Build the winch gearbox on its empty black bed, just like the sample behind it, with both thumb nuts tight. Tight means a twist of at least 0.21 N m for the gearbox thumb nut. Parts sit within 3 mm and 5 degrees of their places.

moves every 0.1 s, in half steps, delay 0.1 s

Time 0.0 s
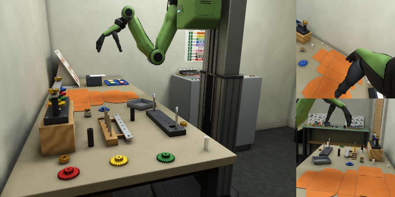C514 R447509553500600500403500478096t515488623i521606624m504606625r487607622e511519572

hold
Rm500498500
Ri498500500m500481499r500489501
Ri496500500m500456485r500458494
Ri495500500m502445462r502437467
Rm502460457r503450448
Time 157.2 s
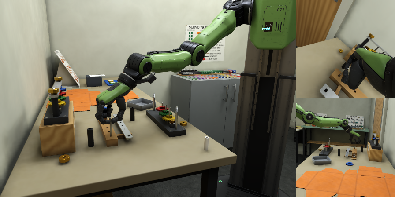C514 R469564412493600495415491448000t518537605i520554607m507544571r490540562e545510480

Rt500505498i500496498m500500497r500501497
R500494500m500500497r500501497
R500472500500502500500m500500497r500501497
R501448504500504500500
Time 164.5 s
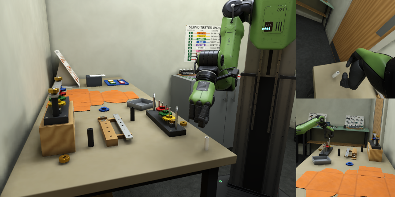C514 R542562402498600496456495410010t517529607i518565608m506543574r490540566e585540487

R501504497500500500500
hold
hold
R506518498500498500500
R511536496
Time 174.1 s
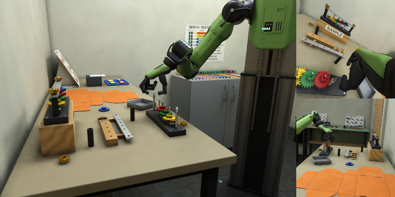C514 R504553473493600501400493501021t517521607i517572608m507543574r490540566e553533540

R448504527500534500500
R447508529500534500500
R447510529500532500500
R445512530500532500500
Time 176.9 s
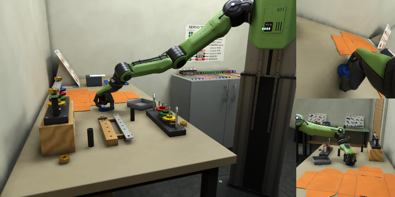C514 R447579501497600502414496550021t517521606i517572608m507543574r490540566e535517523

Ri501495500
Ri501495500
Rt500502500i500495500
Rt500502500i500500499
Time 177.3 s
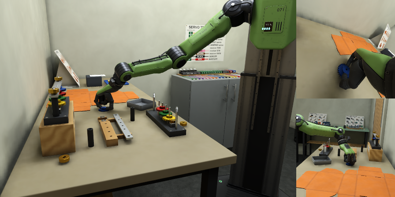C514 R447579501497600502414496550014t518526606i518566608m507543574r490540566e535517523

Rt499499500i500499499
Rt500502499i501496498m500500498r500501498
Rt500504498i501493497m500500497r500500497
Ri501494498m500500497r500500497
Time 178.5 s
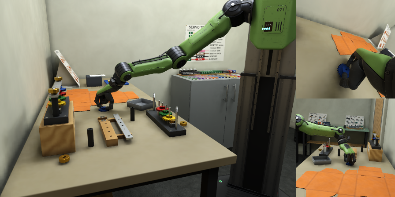C514 R447578501497600502414496551011t518528607i518564608m507543566r490541558e535517523

R540438480500522500500m500501498r500501499
R565436469500522500500
R584442460500516500500
R591448458
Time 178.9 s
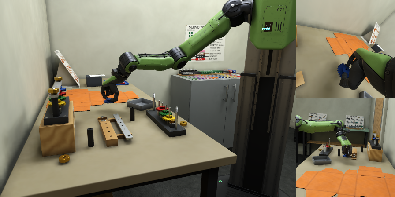C514 R457565496496600503422495563011t518528607i518564608m507544563r490542556e536518527

R595456456501496497500
R594462454501486497500
R590468456499476498500
R587472457499470498500
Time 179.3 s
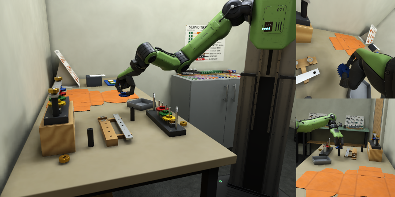C514 R476556488496600502419495559011t518528607i518564608m507544563r490542556e540523531

R578478462501468497500
R570482465501466497500
R563486467501466497500
R559490469499466498500
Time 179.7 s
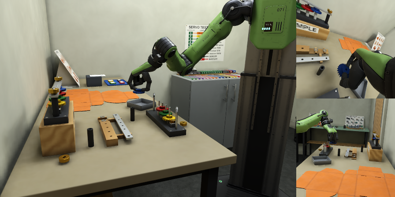C514 R492551481496600502408495538011t518528607i518564608m507544563r490542556e545527535

R557492469499466498500
R554496473499466498500
R548504475500468500500
R541512479500472500500
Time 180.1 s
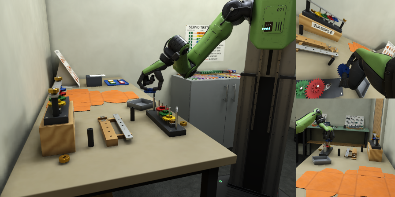C514 R503550475496600501401496515011t518528607i518564608m507544563r490542556e550531536

R525510487500482500500
Rt499504497m500501499r500501499
hold
hold
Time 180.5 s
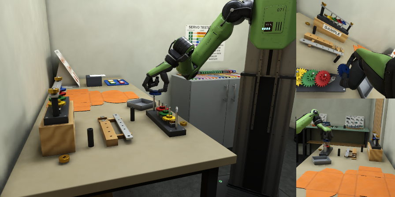C514 R507551473496600501400496504011t518528606i518564608m507545563r490543556e553533538

hold
hold
R508508493500492500500
R517516488498484501500
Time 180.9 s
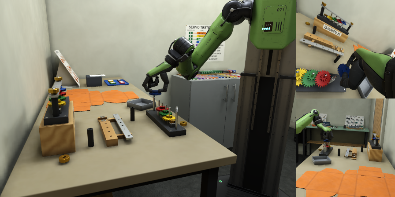C514 R507552473496600500400496503011t517529606i517565608m507545562r490543555e553533538

R521522486498480501500
R519524487498480501500
R512524492498486501500
R505522496498492501500
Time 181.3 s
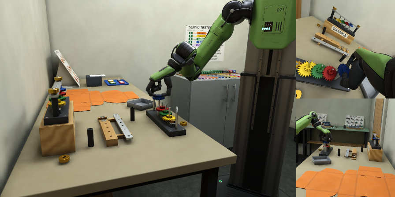C514 R511556470495600499401495489011t517529606i517565608m507545562r490543555e557535540

hold
R500504500
hold
hold
R499508498504490501500
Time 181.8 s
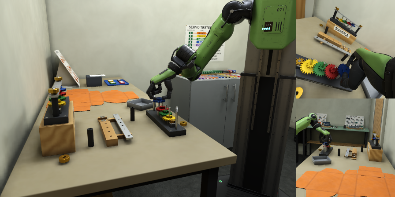C514 R511559470495600498401495487011t517529606i517565608m507545562r490543555e558536542

R501518497509482501500
R502524499509484501500
R500522500504490501500
R500514500
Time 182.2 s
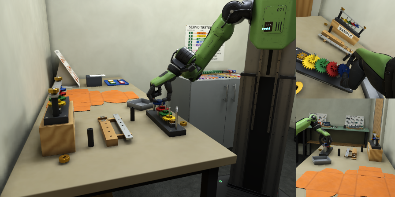C514 R511562470494600502403495478011t517529606i517565608m507545562r490543555e560536542

hold
hold
hold
Rt500502499i501495498
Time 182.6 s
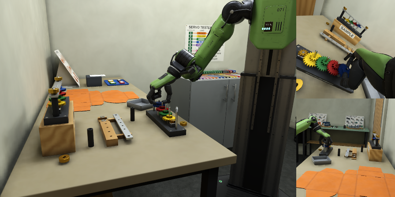C514 R511563470494600502403495476011t517529606i517565608m507545562r490543555e560537543

Rt500501500i500499500
Rt500499500i500501500
Rt500497500i500502500
Rt500496500i500503499
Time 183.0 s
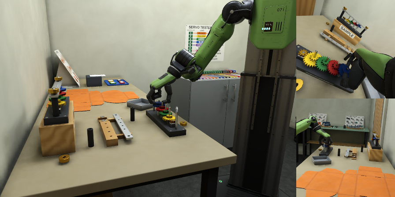C514 R511563470494600502403495476013t517528606i517567609m507545562r490543555e560537543

Rt499494500i499506499m500499502r500499502
Rt499493501i499506499m500499506r500499505
Rt499496500i499503500r500497506
Rm500500506r500498506
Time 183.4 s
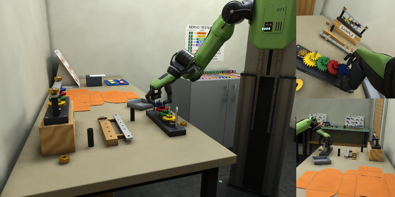C514 R511563470494600502403495476023t516521606i517573607m507544566r490542559e560537543

Rm500500506r500499505
Rt500501500r500500504
Rm500500503
hold
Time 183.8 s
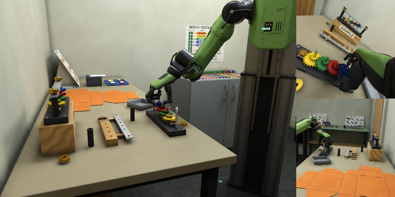C514 R511563470494600502403495476022t516521606i517573608m507544573r490540565e560537543

hold
R500474500500506500500
R496450501500514500500
R486448507500524500500
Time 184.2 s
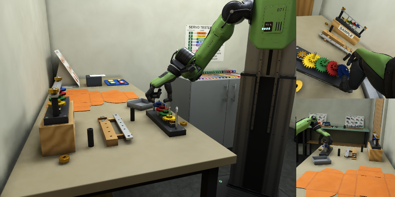C514 R511560470494600503402495479022t516521606i517573608m507544574r490540566e560536542

R474462516500530500500
R466476523500532500500
R462486524500532500500
R460494525500534500500
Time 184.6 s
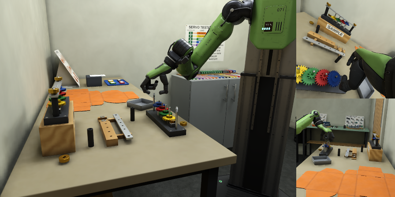C514 R506553473495600503400495500022t516521606i517573608m507544574r490540566e554533538

R462496524500534500500
R462500526500532500500
R462500526498532501500
R462504524498532501500
